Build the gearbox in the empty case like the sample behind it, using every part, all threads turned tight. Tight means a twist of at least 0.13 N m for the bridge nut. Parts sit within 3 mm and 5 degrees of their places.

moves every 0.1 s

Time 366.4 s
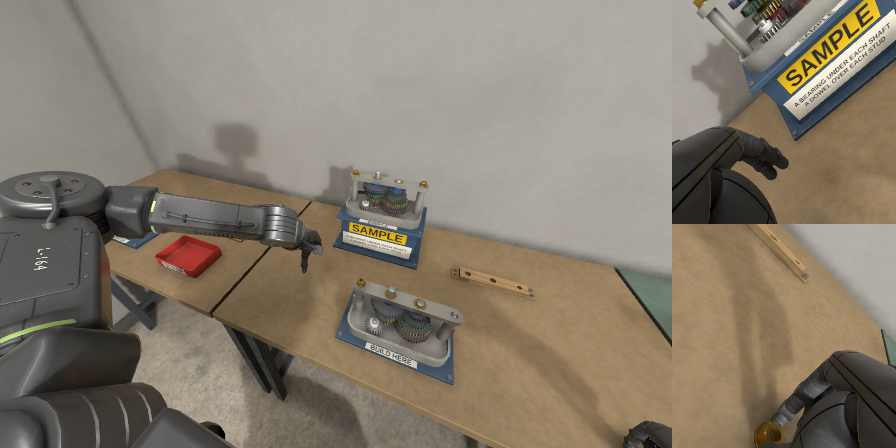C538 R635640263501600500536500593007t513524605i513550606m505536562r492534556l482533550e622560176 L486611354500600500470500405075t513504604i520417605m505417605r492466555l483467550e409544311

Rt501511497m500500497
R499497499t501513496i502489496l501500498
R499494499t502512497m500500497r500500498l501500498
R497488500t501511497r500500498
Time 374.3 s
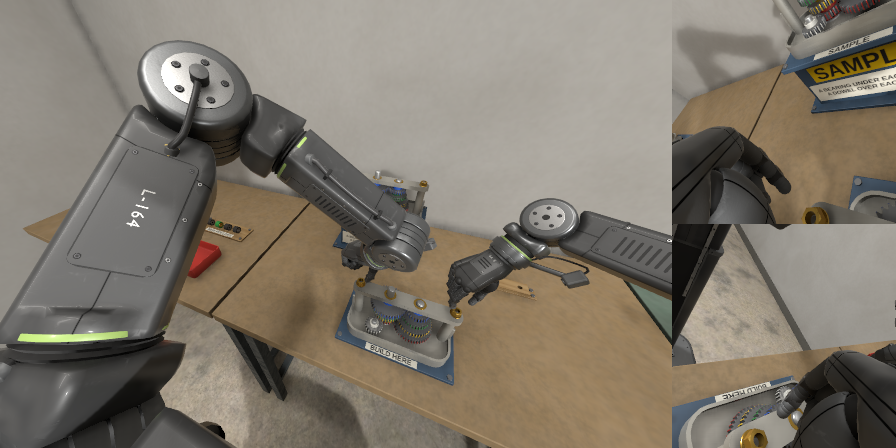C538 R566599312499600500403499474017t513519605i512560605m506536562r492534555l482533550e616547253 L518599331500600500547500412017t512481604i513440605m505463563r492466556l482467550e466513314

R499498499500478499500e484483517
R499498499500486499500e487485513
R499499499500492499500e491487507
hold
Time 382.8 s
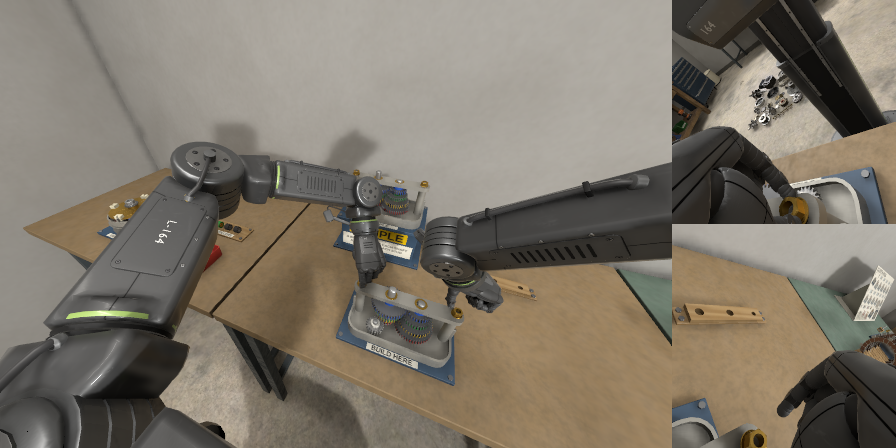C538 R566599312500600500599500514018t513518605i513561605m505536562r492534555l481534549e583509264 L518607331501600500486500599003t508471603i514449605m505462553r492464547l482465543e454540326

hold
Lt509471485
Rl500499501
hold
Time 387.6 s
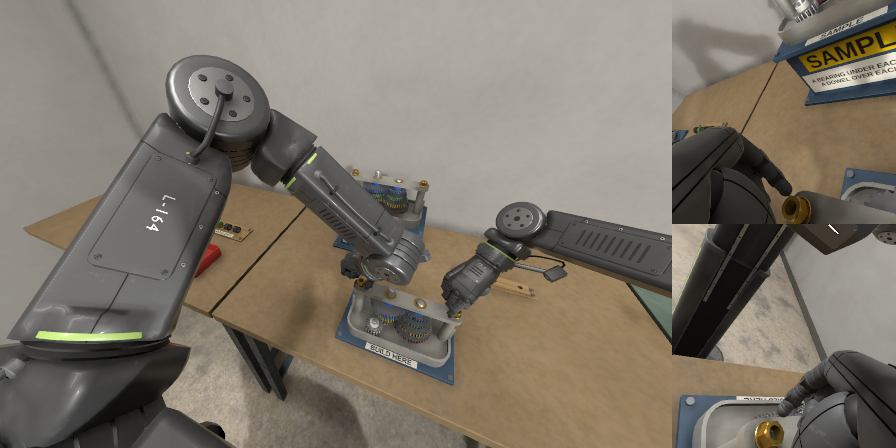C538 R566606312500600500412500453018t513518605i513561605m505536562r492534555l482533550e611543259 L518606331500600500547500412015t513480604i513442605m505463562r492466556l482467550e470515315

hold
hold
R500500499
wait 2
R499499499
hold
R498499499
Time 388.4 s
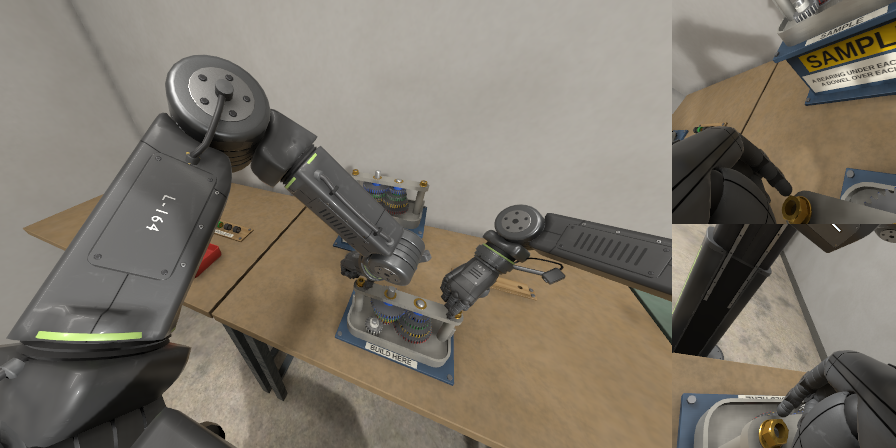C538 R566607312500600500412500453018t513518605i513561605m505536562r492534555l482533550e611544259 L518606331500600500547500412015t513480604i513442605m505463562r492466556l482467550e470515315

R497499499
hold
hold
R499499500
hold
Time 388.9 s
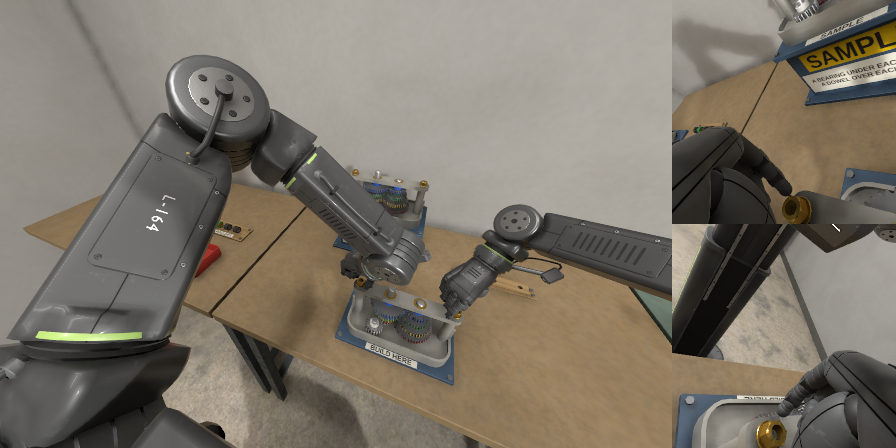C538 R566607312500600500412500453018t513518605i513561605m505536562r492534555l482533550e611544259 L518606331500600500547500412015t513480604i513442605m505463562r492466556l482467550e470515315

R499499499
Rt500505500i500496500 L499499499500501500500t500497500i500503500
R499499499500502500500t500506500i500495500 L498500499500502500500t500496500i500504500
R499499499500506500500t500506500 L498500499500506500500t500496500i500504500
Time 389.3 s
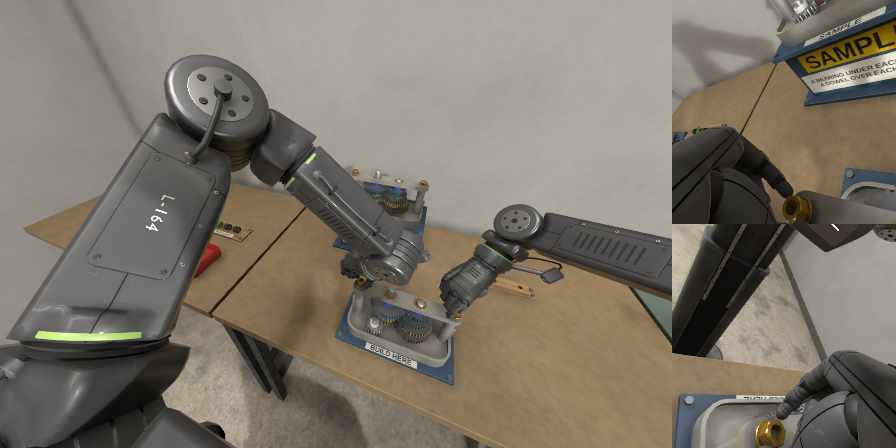C538 R566606312500600500411500454012t513522605i513558605m505536562r492534555l482533550e611544259 L518606331500600500546500411011t513477604i513445605m505463562r492466556l482467550e470515315

R499499499500515500500t500505500i500495500 L498500499500514500500t500496500i500504500e493496499
R500499499500526500500t500505500i500495500 L499499499500526500500t500496500i500504500
R500499498500542500500t500501500i500495500e518491473 L499499499501543500500t500498500i500504500
R499500498500556500500i500495500e522491464 L499499498500556500500t500501500e445512511
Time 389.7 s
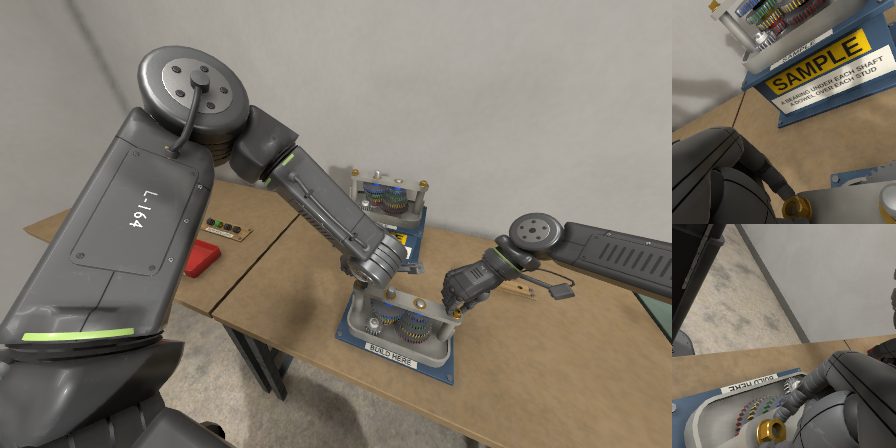C538 R566607312500600500400500490008t512525605i513554606m505536562r492534555l482533550e615543253 L517607331500600500509500400007t513475605i513448606m505463562r492466556l482467550e464514315

R498499499500564500500t502510497i501491497 L499499497500564499500t500491497i501509497r500500499l500500499e423534518
R498499499500564500500t502523491i503479491m500500498r500500498l501500498e513481466 L498500498500564499500t502478492i504521491m500500497r500500497l500500498e416549516
R499499500501556500500t504533484i506470484m501500497 L498500500501556499500t504469485i507532483e429547508
R499499499502548501500t504533483r500500498 L499499500501548499500i507532482l500500498e445542502
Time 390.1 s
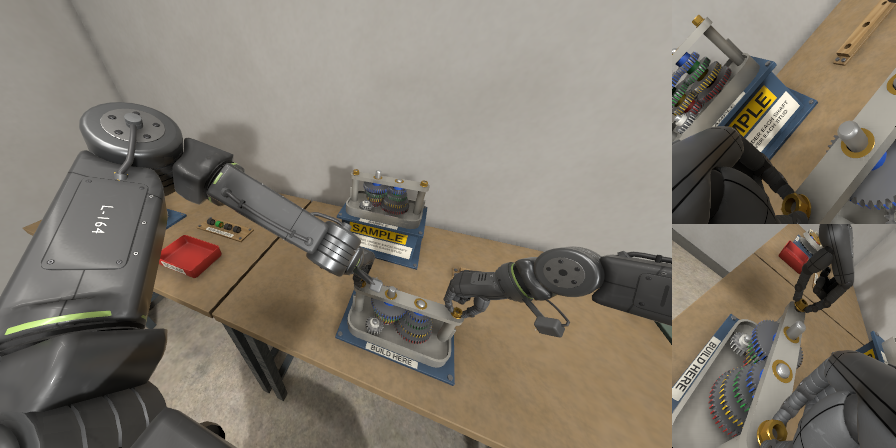C538 R566607312501600500421501561003t512527604i513550604m505536560r492534554l482533548e621535241 L518606331499600500439500421003t514471603i513448605m506463560r492466553l482467548e439526320

R499499499501542501500t505533483m500500497r500500498l501500498e472442506 L499499499500542499500m500500497r499500498l500500498e459532498
R499498498500537501500r500500498e472452509 L499499499500537499500r499500498
R499499498499532501500m500500497r500500498l500500498e487481504 L499499499500532499500m500500497r500500498l501500498
R498499498500529501500r500500498l500500498e507511498 L500499499500529499500
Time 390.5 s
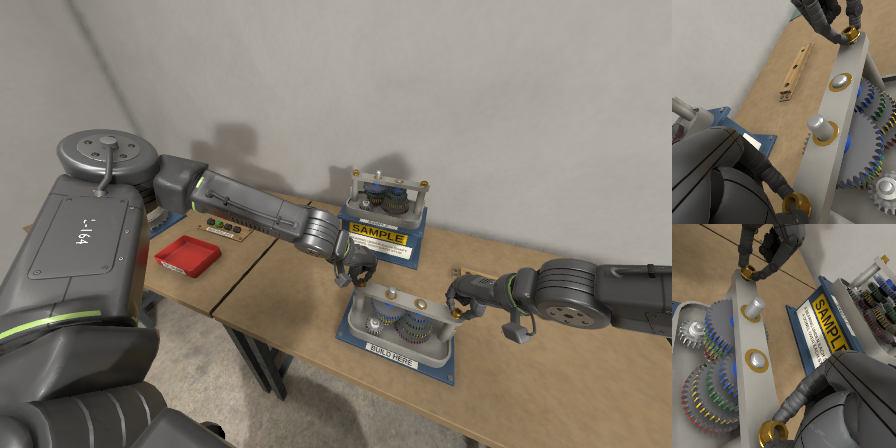C538 R566607311500600499455501589003t509528604i513551605m505536557r492534551l483533546e613519242 L518607331500600500410500455003t515471603i513448605m506463557r492466551l482467546e428534318

R499499499501528500500e517528496 L500499498500528500500t502472486m500500498r500500498l500499498e497497498
R500499499501529500500t510532484m500500498r500500498l500500498e517533499 L500499499500528500500e497507501
R500499500501536500500e513537505 L499499499500534500500m500500498r500500498l500500498e494526505
R500498500500543500500m500500498r500500498l500501499e504530515 L499499499500542500500e495540508
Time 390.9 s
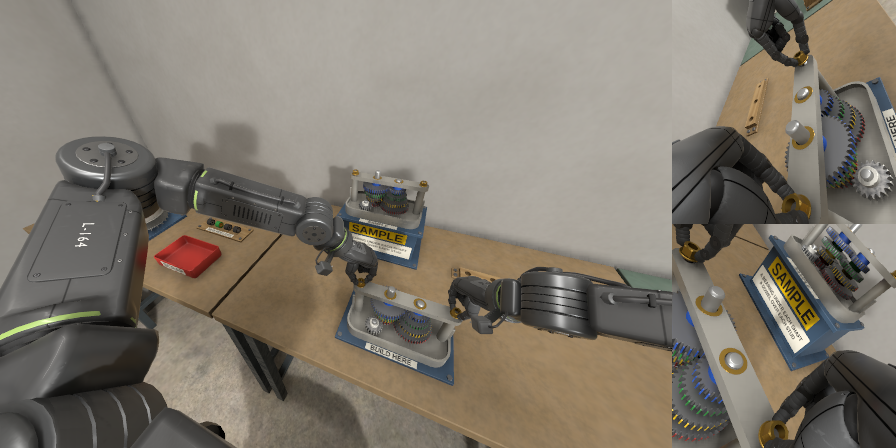C538 R566607312500600500493500600003t510528604i513551605m506536555r492534549l482533544e618529242 L517607331499600500400499492003t514471604i513448605m506463555r492466549l482466544e426536318

R500499500500551500500 L499499499500550500500m500500498r500499498l500499498
R499499499500558500500e475498540 L499499499500558499500
R498499499500563500500m500501499r500501499l500501499e456476548 L499499498499564499500
R498499499499566499500e438460550 L499499498499567499500
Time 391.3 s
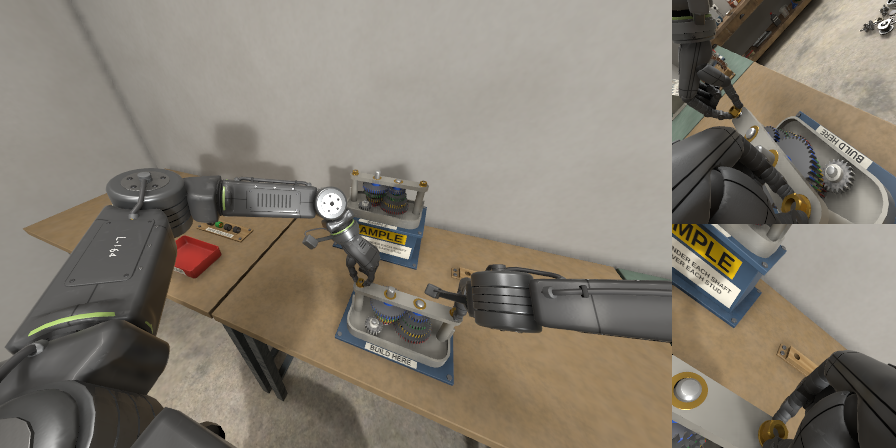C538 R566607312498600500560501580003t510528604i513551605m506537553r492535548l482534543e611530253 L517607331499600500420499560003t514471604i513448605m506463553r492465547l482465543e430548323

R499499499499566499500e428456544 L499499498499567499500e552504514
R499498498499563499500e427462536 L499499497500563499500t502471485m500499499r500499499e558483510
R499498498500553499500t510532483m500501500r499501499l500501500e439473525 L499499497500552500500e557463503
R499498498500533499500 L499498498501532500500e539466499
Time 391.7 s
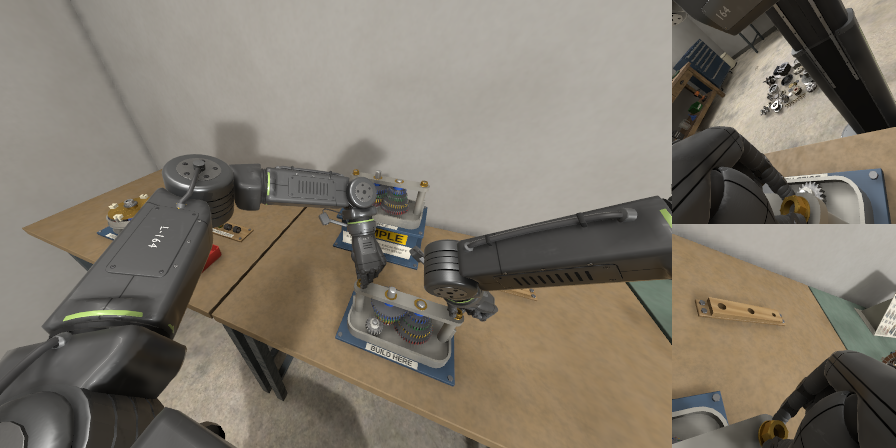C538 R566607311500600500598500521004t511528604i513551605m506538553r491535547l482535543e588516266 L518607331501600499480501598004t511472604i513449605m506462552r492464547l482465543e449545326

hold
hold
R498498499
hold
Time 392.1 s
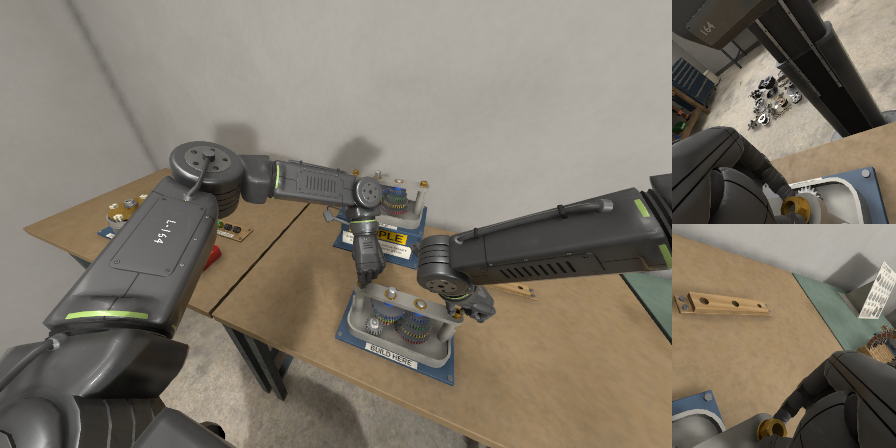C538 R566607311500600500599500515004t514528604i513551605m506538553r491536547l482535543e584515267 L518607331501600500486500599004t511472604i513449605m506462552r492464547l482465543e453540326

Rt503521492i503482493 Lt503481492i503519492
R498499499500498500500t500504499i500497499 L500499499500497501500t501497499i501503499
R499499499500493500500t500499500i500501500 L500500499500493500500t500501500i500499500
R499499499500485500500t500498500i500501500 L500500499500484500500t500501500i500499500
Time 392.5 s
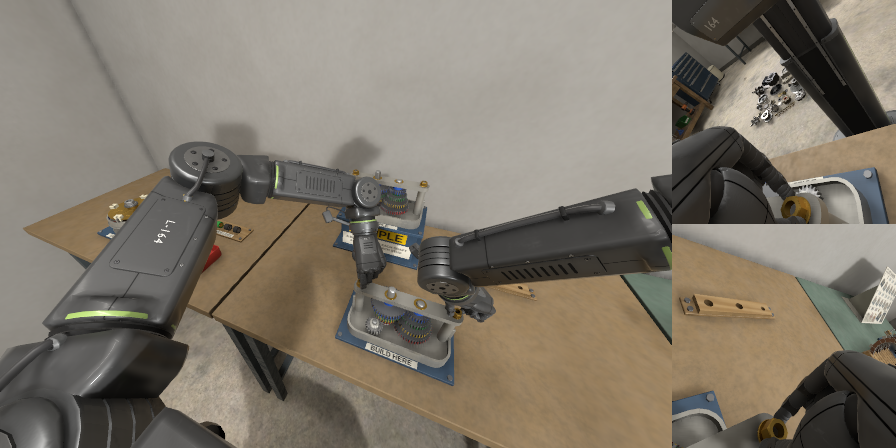C538 R566607312500600501598500520007t513526604i513554605m506538553r491536547l482535543e584515267 L518607331501600500481500598007t511474604i513447605m506462552r492464547l482465543e453540326

R499499499499473500500i500501500e510494490 L499500499501472500500t500501500i500499500
R499500498499456500500t500498500i500501500 L499500499501456500500t500502500i500498500e461505496
R499500498499442501500t500494500i500504500m500499502r500500501l500499502e547508472 L499499499500443500500t501506500i500495500m500501503r500500501l500501502
R499499497500435501500i500505500m500499503r500499503e571530462 L499499499500435500500i500494500m500501505r500501503e449502488
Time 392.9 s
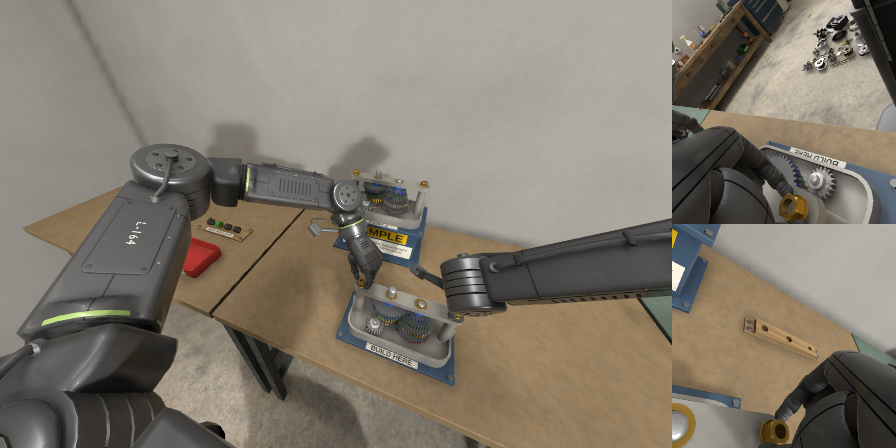C538 R566607312500600499572501569012t513522604i513557605m506538554r491536548l481535544e592513261 L518607331499600501432499573013t511478604i513443605m506463554r492464547l482465543e442540324

R500499498501434501500i500505500m500498506r501497504l501498504e579548455 L500499499500434499500t501503501i500495500r500502506l500502505
R502500498501436501500t500499500i500501500m500499506r500499505l500500503e571555451 L502499498500435499500m500500505l500500503
R503500499502441500500i500499500m500500505l500500503e554550454 L503498498500440498500i500501500m499500505l500500502
R503499499502452500500i500498500m499501503r500501503l500500502e534535464 L501498498500451498500t501500500i500503500r500500502l500500501e516444484
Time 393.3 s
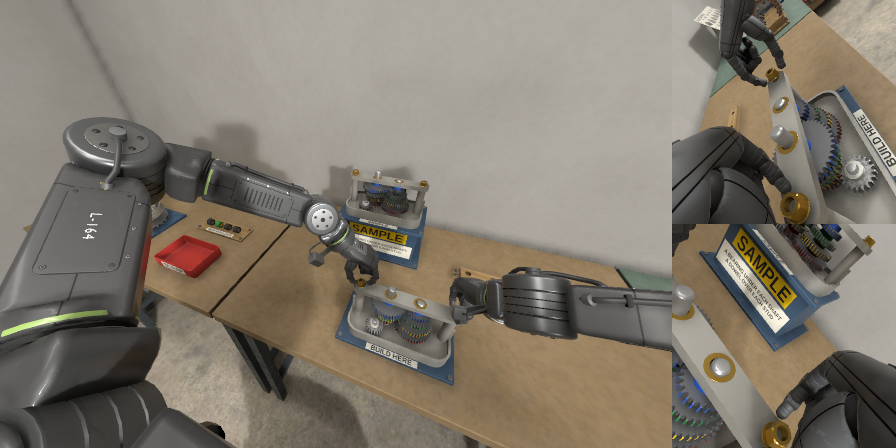C538 R565607312500600499503501600015t513520604i513559605m506536561r491534553l481534548e616530246 L518607332499600501400499503016t512479605i513440605m505463560r492466553l481466547e431530319

R502499499501462500500m499500502r500500502e520522476 L499497498499462498500m500500503r500500503l501501503e519457487
R501500499500469501500 L498498497499470499500e510481494
R499500500500471501500m500500501r500500501l501500501 L499500498499472500500m500500501e496506502
R499500500500469501500r500500501 L500500499500468500500
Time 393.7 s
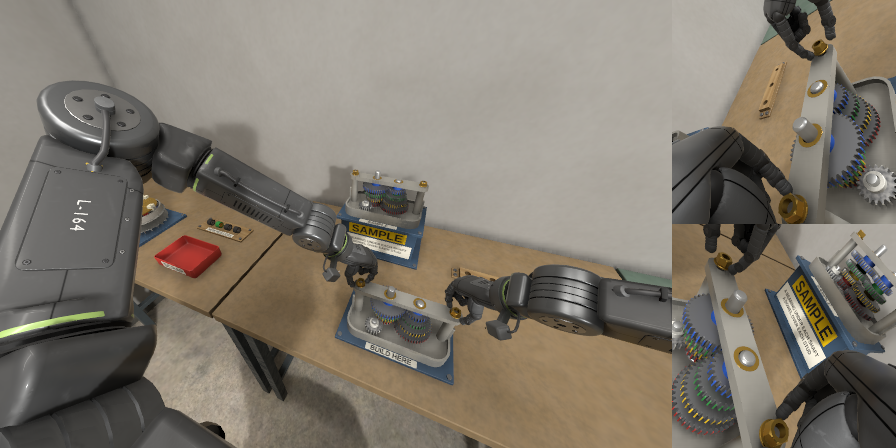C538 R566607312500600499463501593014t513520604i513559605m505536562r492534555l482534549e621534239 L517607331499600499406499465014t513480605i513442605m505463562r492466555l482467550e434521316

R499499500500463500500e503505497 L500499501501461499500
R500499500501457500500l500499501 L500498501501455499500
R501499499501449500500 L501498501501448499500
R501499499501441501500 L501498500500441499500
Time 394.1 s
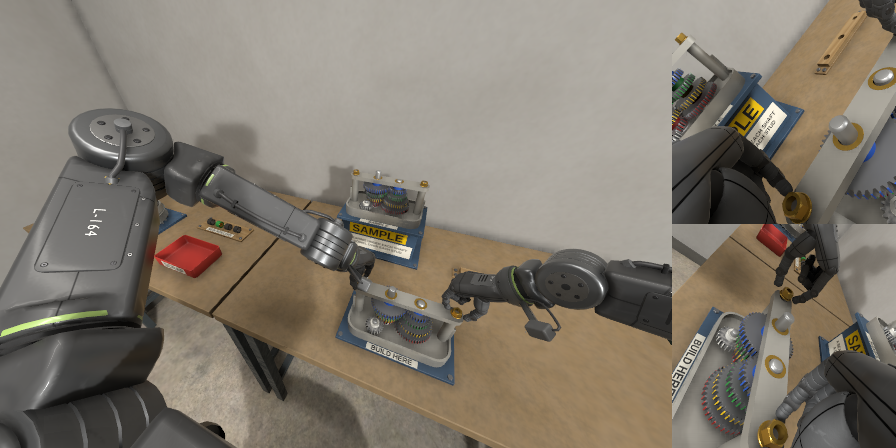C538 R567607312502600499420502560015t513520604i513559605m505536562r492534555l482533550e623539239 L518607331500600499441500419014t513480605i513442605m505463562r492466555l482467550e435528319

R500499499500435501500 L501499499500436500500e553497510
R498499499500432502500e484525538 L501500498500434500500e569480501
R497499499500434501500 L500500498501436501500e577467490
R497499498500438501500e471501544 L499499499501439501500e576463480
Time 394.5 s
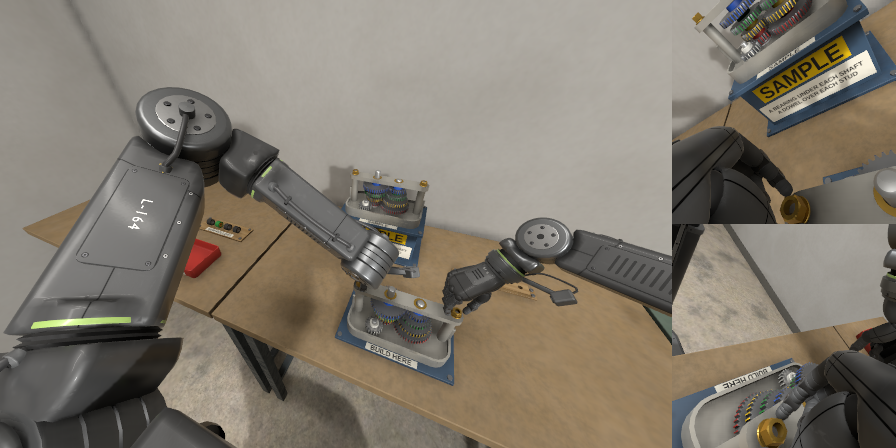C538 R566607312500600500401500483015t513520604i513559605m505536562r492534555l482533550e618549250 L518607331501600499516499401014t513480605i513442605m505463562r492466555l482467550e455523320

R498498498500454500500e474492535 L498498499501454501500e557472480
R499498498500474500500 L499498498501474501500
L499498498500490500500
L499499499
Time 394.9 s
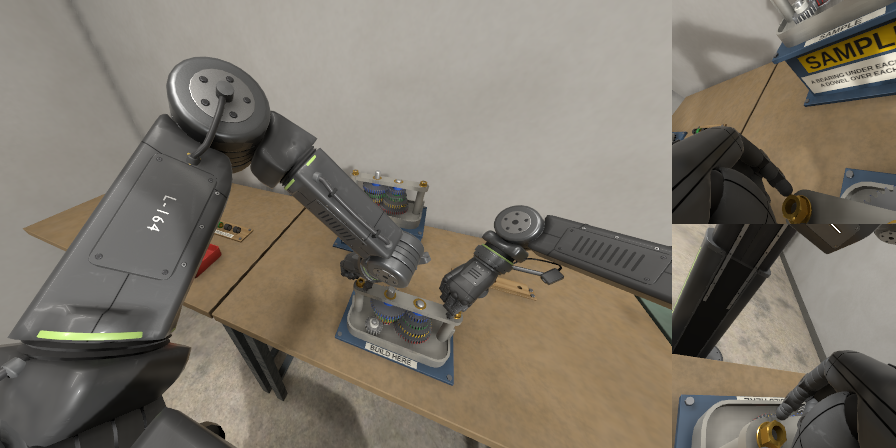C538 R566607312499600500412499453015t513520604i513559605m505536562r492534555l482533550e612548259 L518607331501600500547500412014t513480605i513442605m505463562r492466555l482467550e470516315

hold
hold
L499500499
hold
R499500499
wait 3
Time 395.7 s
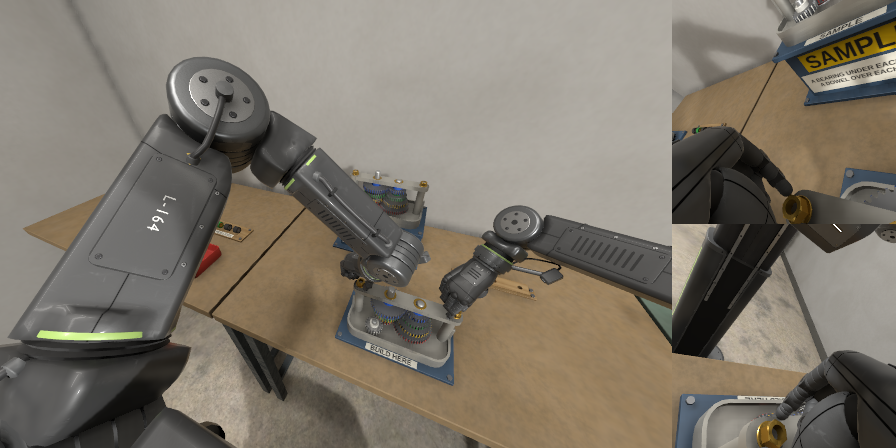C538 R566607312500600500412500453015t513520604i513559605m505536562r492534555l482533550e612548259 L518607331501600500547500412014t513480605i513442605m505463562r492466555l482467550e470516315

R501500499500502500500t500503500i500496500 L499499500500502500500t500497500i500503500
R501499499500505500500t499505500i500495500e501495498 L499499500500505500500t500495500i500505500e500498498
R501499498500513500500i500494500e505493493 L499500500500513500500t500495500i500505500e498493496
R500499499500523500500t499504500i500494500 L499499499500523500500t500495500i500505500
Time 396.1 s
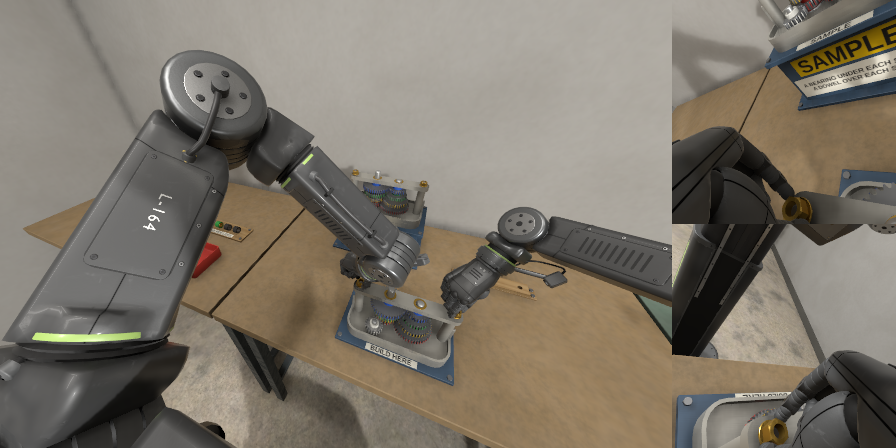C538 R566607312500600500408500462008t512525604i513555606m505536562r492534555l482533550e613546257 L518607331501600500537500407009t513476605i513447605m505463562r492466555l482467550e469515314

R500500499500540499500t500504500i500499500 L499499499500539500500t500500499i500505500
R500500499500554499500t500504500e521488465 L499500499500554500500t500501500e447513512
R500499499501563500500t500505500i500500499 L500500499500563500500t501487496i502512496m500500499r500500499l500500499e424534519
R499499500501564500500t500501500i500495499 L499500499500564499500t502475491i504523489m500500497r500500497l500500498e415550518
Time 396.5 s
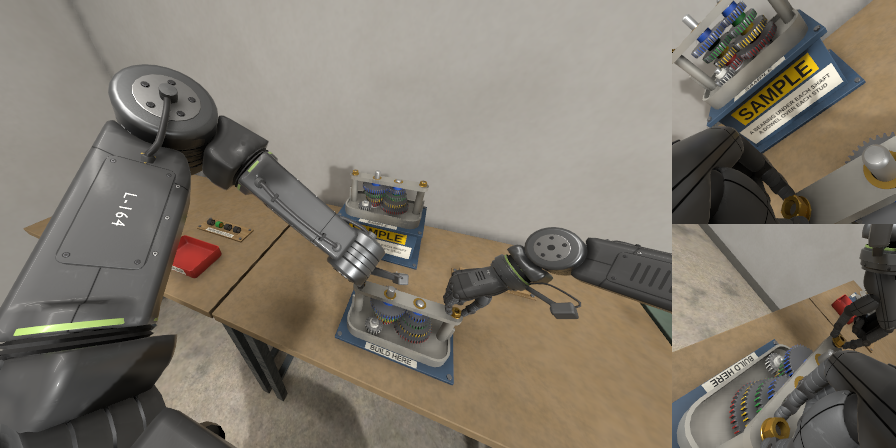C538 R567607312501600500404501526005t512528605i513556606m505537562r492534555l482533550e619542247 L518607331499600499473499404005t513473604i513448606m505463562r492466555l482467549e453517318

R498499500501555501500t501508497i502487496m500500499r500500499l500500499 L498499500501554499500t504468484i507532481e429547510
R499499499501543501500t502509496i502486496m500500498r500500498l501500498 L498499500501543499500t504469485m500500497l501500498e448538503
R500499499501535501500t502513495i502487496m500500497 L499499499501535499500i505531482m500500497r500500498l501499498e463528499
R501499498500532501500t502514495i502487496r500500498l501500498e474452507 L499499499500532499500r500500498e471523497
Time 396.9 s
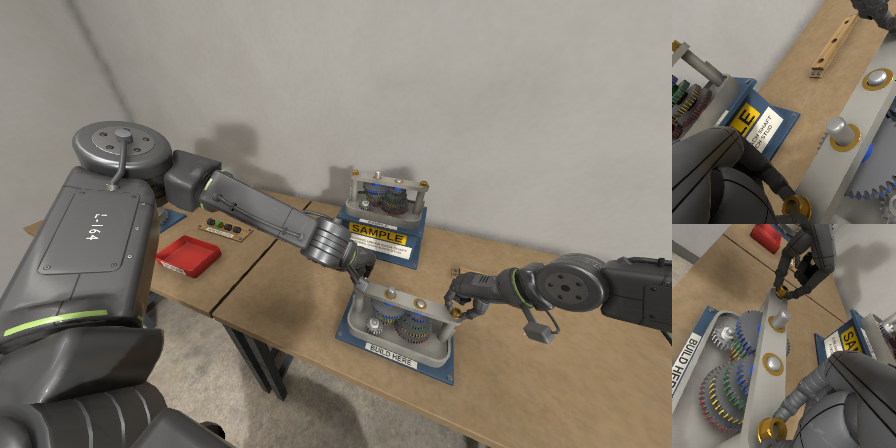C538 R566607312500600500431500573004t513528604i513553605m505537560r492534554l482533548e618528241 L518607331499600500427500432004t513472604i513449605m505463558r492466552l483467547e432532320

R500499498500530500500i502485496m500500497r500500498e477463507 L499499499500530499500t504469484m500500497r500500498l500500498
R499499497499529500500t501515495i502484495e491486502 L499499499500529499500
R499499498500528500500t501516495i502482494r500501498l500501499e508512497 L499499499500528500500m500500498r500500498l500500498
R500500499501529500500t503517494i503481493m500500499e517528496 L500499499500528500500t503470485m500500498r500500498e497497498
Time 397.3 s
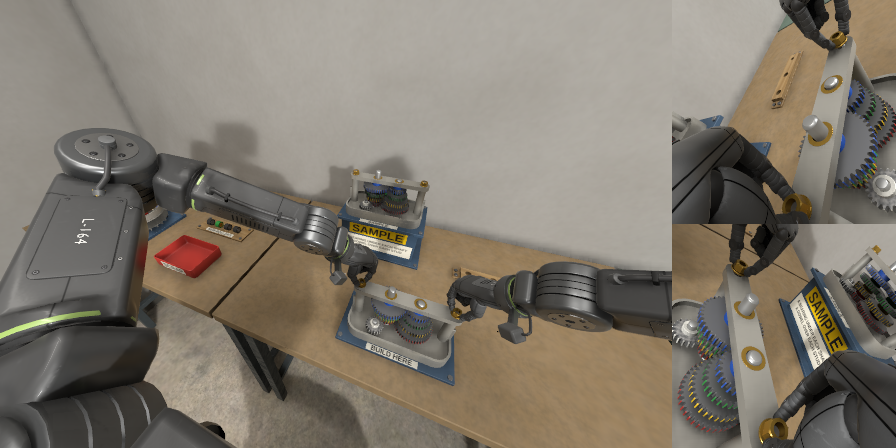C538 R566607311500600499461501592004t512528604i513553606m505537558r492534551l482533547e614520241 L518607331500600500407500463003t514472604i513449605m505463555r492466550l482467545e427533318

R500499499501530500500e518534498 L500499499500528500500e497505500
R500499499501536500500t503519493i503479492m500500499r500500499l500501499e514536504 L499499500500534500500e494524504
R500499500500543500500t503520492i502478491m500500499 L499499500500541500500t502472487i506529485m500499498r499499499l500499499e494538507
R500499500500550500500t504521491i504477490m500500499r500500499l500500499 L499499500500549500500t503470485i507531483
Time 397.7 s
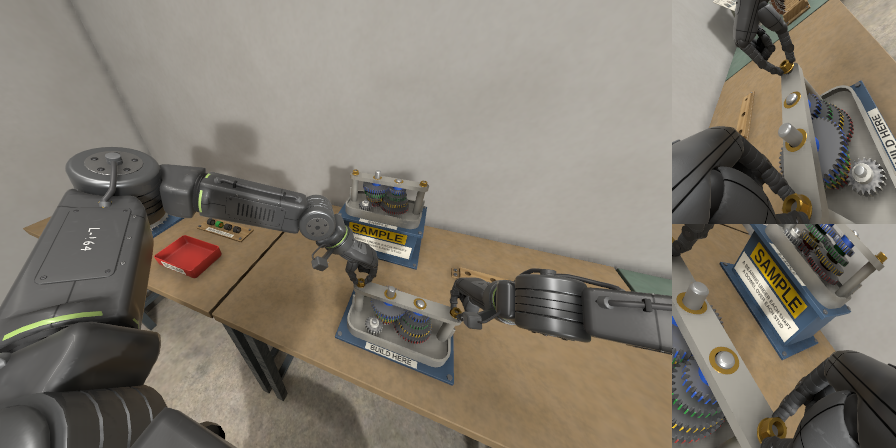C538 R566607312500600500506500600003t512529604i517552606m505537557r492535550l482534546e619531243 L518607332499600501400499506004t514472604i513449605m505462553r492466548l482466544e425539319

R500499500500557500500t503522491i503476490m500500499r500501499l500500499e477499538 L499499499499557499500
R499500499500563500500t505523490i500476489m500500499r500501499e458479547 L499499499499563499500t502470485r500499499l500499499
R500500499500566500500t504525489r500501499l500500499e440462549 L499499499499567499500
R500500499500566499500t504526488i505475489m500500499r500500499e428455545 L499499499499567500500e551507514
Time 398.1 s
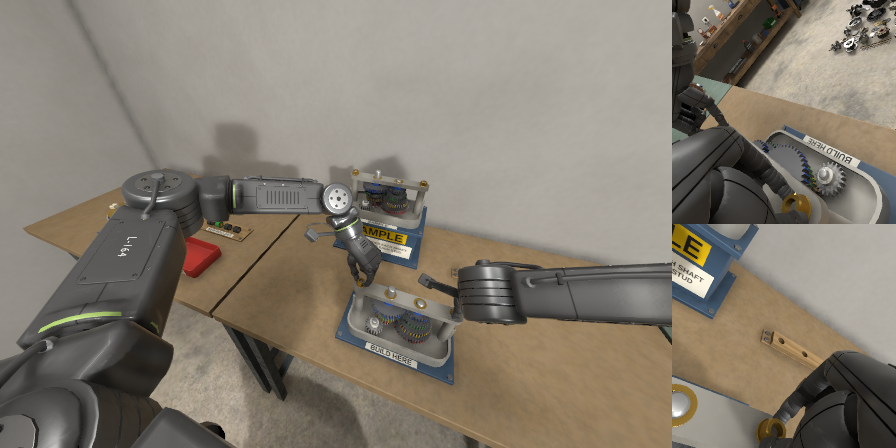C538 R566607312499600500574501568004t513528605i513551605m505537556r492536549l482534545e606525257 L518607332500600501433500574004t513471604i513448606m505462552r492465547l482465543e434550324

R500499499499563499500t503528487i505474488e428463536 L499499498499563500500e558488512
R500499499499555499500t503529486i505474487m500501499r500500499e442477526 L500499498500553500500e559464504
R500499499500535499500t503531485i505473487m500501499l500501499 L500498499500533500500e542464499
Rt504531484i505472486 L500498499501515501500t505473487i506529485r500499499
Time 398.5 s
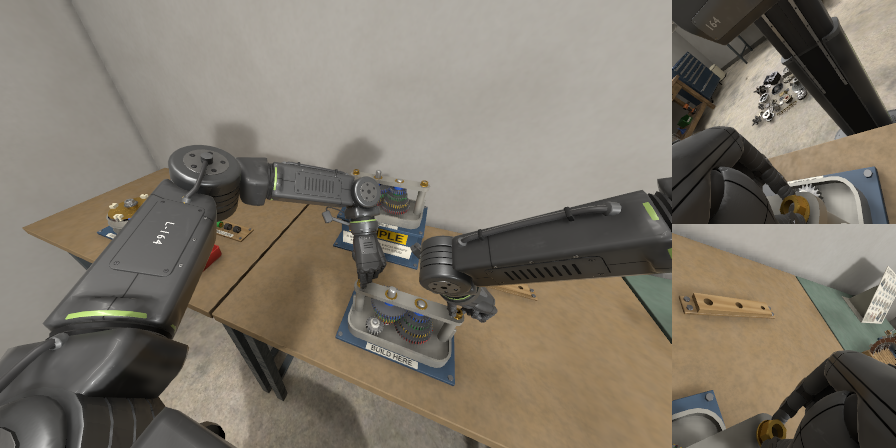C538 R567607311500600500599500516004t511527605i514551605m505538554r492535548l482535544e586515267 L518607331501600499484501599004t511471604i513448606m505462552r492465547l482465543e452541326

Rt506532483i505471485m500500499r500501499 Lt505478491i505525489
R500499499500501501500t506534482i505471484 Lt503486495i503518493
Lt504483494i504521492
Rt504523491i503480491 Lt503488496i503515495
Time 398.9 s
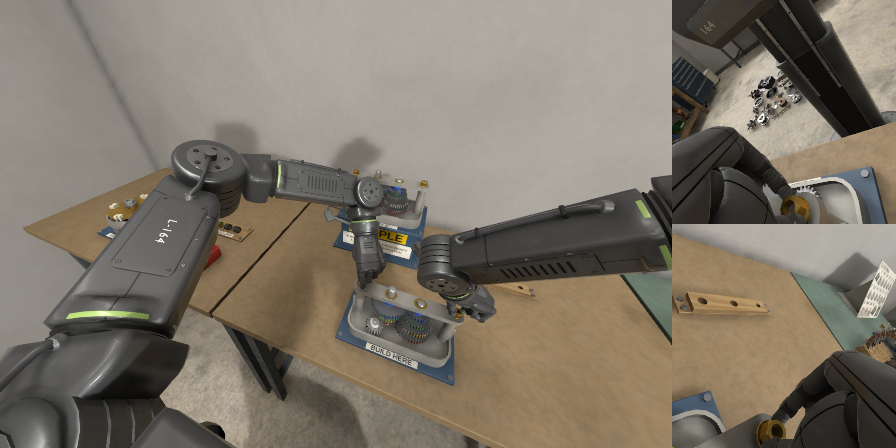C538 R566607312500600500599500514004t511527604i514551605m505538554r492536548l481535544e585515268 L518607331500600500486500599005t512472604i513448606m505462552r492464547l482465542e454539326

R500499499500498501500t501506499i501495499 L500499499500497500500t501497499i501504499
R500500499500493500500t500499500i501501500 L500500499500493500500t500501500i500499500
R500500498500485500500t500499500i501501500 L500500499500485500500t500501500i499499500
R500500498500474500500t500499499i500502499e509494491 L500499499501474500500t500501500i499499500
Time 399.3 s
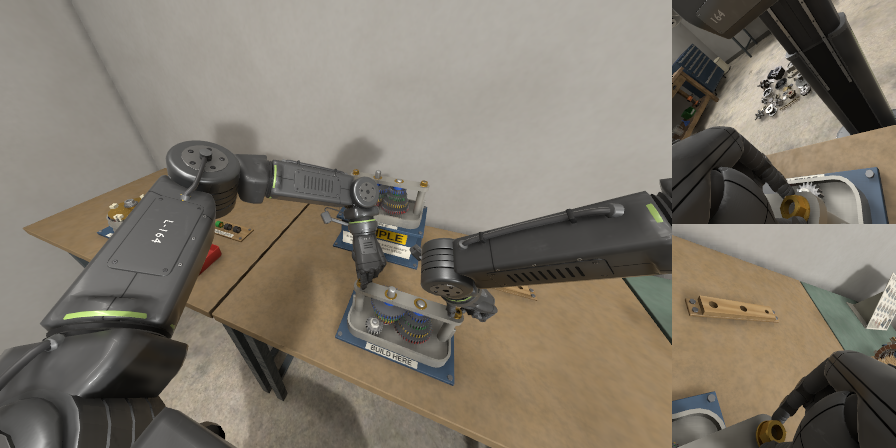C538 R567607312500600501597499525008t512525605i514553606m505538554r492536548l481535544e585515267 L518607331500600500474500597007t511474604i513446606m505462552r492464547l482465542e452540326

R500500499499458501500t500498500i500502500 L500499499501458500500t500502500i499498500e462507497
R500500498499444501500t500494499i500506500m500500502r500499502l500500501e538502474 L500499498500444500500t501506500i500495499m500500502r500500501l500501501
R499499498500436500500i499505500m500500505r500498503e562522464 L499500498500436499500i500495499m500503504r500501503l500502504e448503489
R499499498501434500500t501497500m500499506r500497504l501498503e575542456 L500499499500433499500m500501504r500502506l500501503
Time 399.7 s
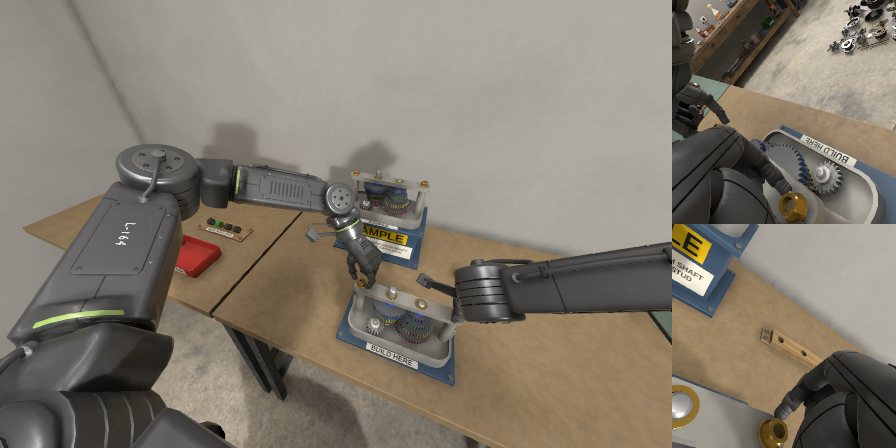C538 R566607312500600499559501581015t512520604i513558605m505537557r492535550l481535544e598515258 L518607331499600501419499559014t512479604i512441605m505464555r492465549l482466545e438540323

R501499498501435501500t501500500m500499506r500498503l500499502e572552452 L502499499500435499500i501500500m500501506r500501504l501502503e472476484
R503499498501439501500m500499503r500499503l501498504e558551452 L503498498500439498500i500502500m500500505l501501504
R503500498501450500500t500501500m500500502e539541462 L502498497500450498500i500502500m500500505r500500502e515444484
R502500499502461500500m500500502r500500502l501499503e524529474 L499498497500462498500m500500502e520452486
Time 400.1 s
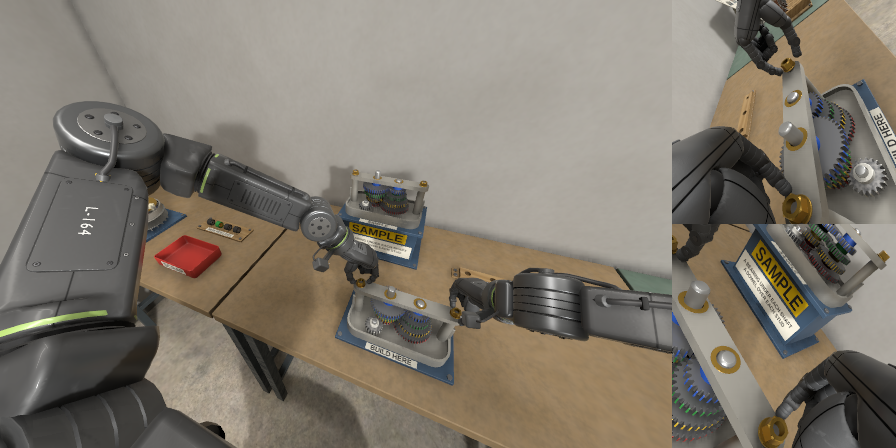C538 R566607312501600499492501600015t513520604i513559605m505536561r492533553l482533548e618532243 L518607332499600501400500491014t512480604i513442605m505464561r492466553l482468549e432526318

R500500500501468501500 L498498497499469499500m500500502r500500502e512477492
R499499500500471501500r500500501l500500501 L499499498499471499500m500499501r500500502l500500501e496505501
R499499500500469501500r500501501e502498494 L499500500500469500500
R499499500500463500500e503506497 L499499501500462500500
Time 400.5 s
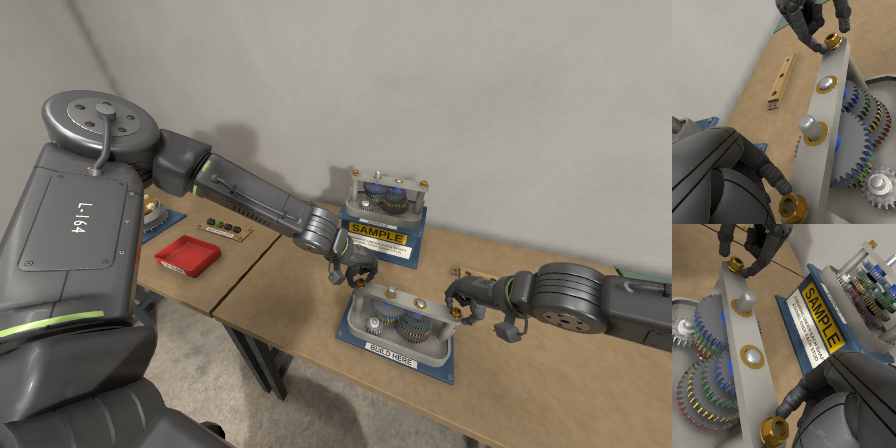C538 R566607311500600499455501589014t513520604i513559605m505536562r492534555l482532550e622534238 L518607331499600500410499456015t512480604i513442605m505463562r492466555l482467550e433523317

R500499500501457500500 L500498501501456499500
R501499500501450500500 L502498500501449499500
R501499499501442501500 L502498500501442499500
R499499499500436502500 L501499499500436500500e550501512
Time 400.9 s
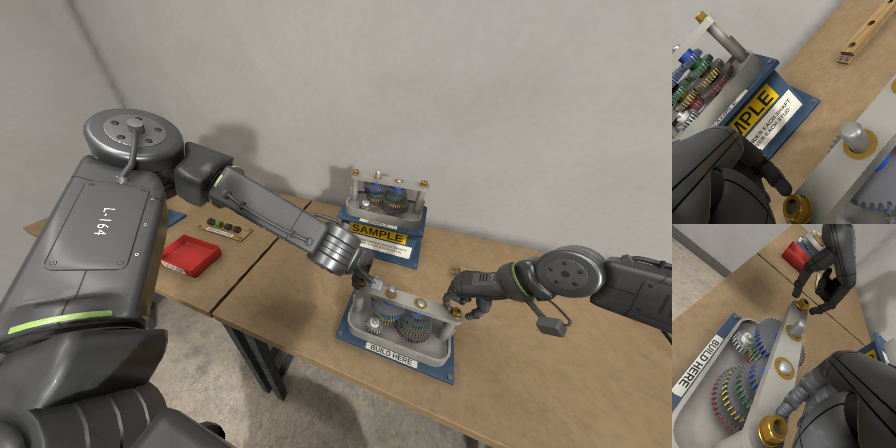C538 R567607312502600500411502545014t513520604i513559605m505536563r492534555l482532550e623543240 L518607332500600499456500410015t512480604i513442605m505463562r492466555l482467550e438528320

R498499499500433502500 L500500499500434500500e566484503
R498499499500434501500 L500500499500435500500e576469491
R498499498500438501500e472502544 L499500498501439501500e577462480
R498499498500451501500e474492536 L499498498501452501500e560471479
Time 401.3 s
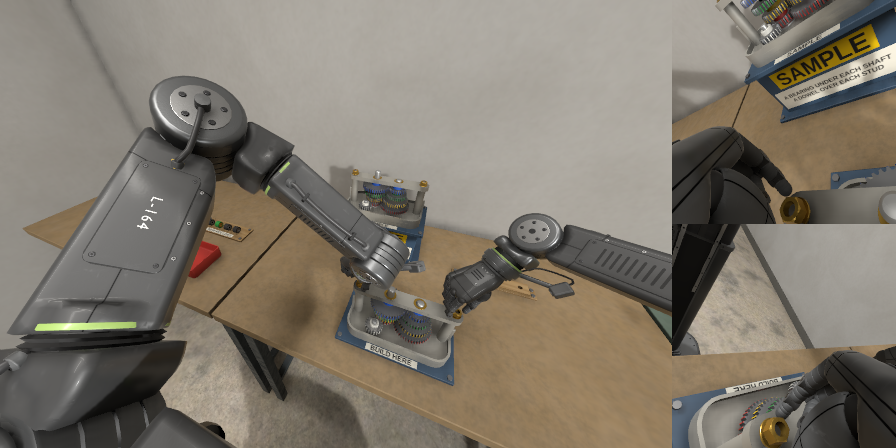C538 R566607312499600500405499468014t513520604i513559605m505536563r492534555l482532550e616550253 L518607331501600500532499405015t512480604i513442605m505463562r492466555l482467550e461520318

R498498498500472500500 L499498498501472501500
hold
hold
hold
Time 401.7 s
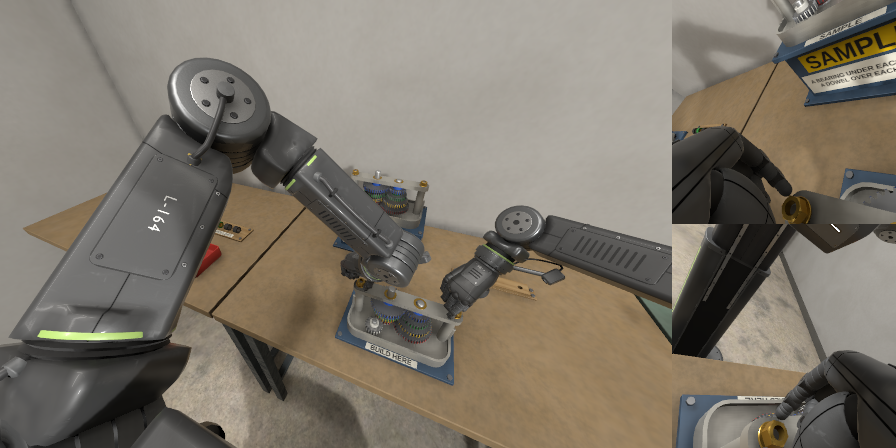C538 R566607312499600500412499453014t513520604i513559605m505536563r492534555l482532550e612548258 L518607331500600501547500412015t512480604i513442605m505463562r492466555l482467550e470516315

hold
R500500499500502499500t500504500i500496500 L499499499500501500500t500496500i500505500e502497498
R500500499500505500500e500495499 L499499499500505500500e502494496
R500500499501513500500t500504500i500496500e504494494 L499499499500513500500i500505500e496493497
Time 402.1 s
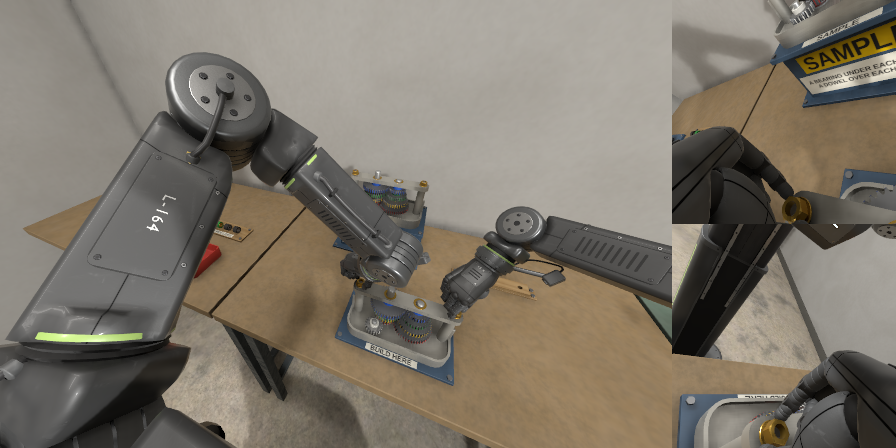C538 R566607312500600500410500457010t513523604i513555605m505536563r492534555l482532550e612547258 L518607331500600500543500410010t512476604i513446605m505463562r492466555l482467550e470515314

R499500499501523500500t500504500i500495500 L499499499500523500500t500497500i500505500
R499500499500539499500 L499500499500539500500t500497500i500505500
R500499499500554500500t500504500i500501500e520489466 L499500499500554500500i500502500e446513513
R500499499500563500500t500504500 L499500498500563500500t501495499i501507498e424533519
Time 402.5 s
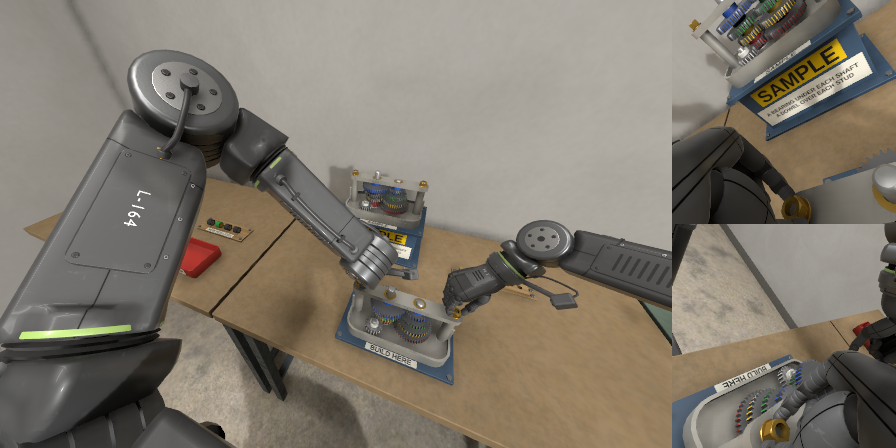C538 R566607312501600500400501507006t512527604i513555606m505536563r492534555l482532550e618544250 L518607331500600500493500400007t513475604i513447606m505463562r492466555l482467550e461514316

R499499500501565500500t502510497i502486496m500500499r500500499 L499500499500564499500t502483494i504520492m500500498r500500498l500499498e415549518
R498499500501556501500t502515494i503477492m500500497r500500498l500500498e503469478 L498499500501555499500t503473488i506531483m500500497l501500498e427548510
R499499500501545501500t501513495i502480493 L498499500501545499500t504472486i506534480r500500498l501500498e445538502
R500499499501537501500t501516494i503482493m500500497r500500498 L499499499501538499500t505471486m500500497r500500498l501500498e460530498
